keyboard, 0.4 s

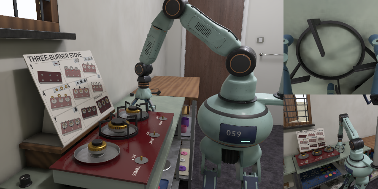R 9 388 1197, 0 100 0, -26 0 -97, 142, tips 0 -87 143, 76 44 143, -76 44 143. Base. Camera 408, 0 23 97, 100 0 0

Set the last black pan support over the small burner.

> f8 thumb 0 2 2 index -2 -1 2 middle 1 -1 1
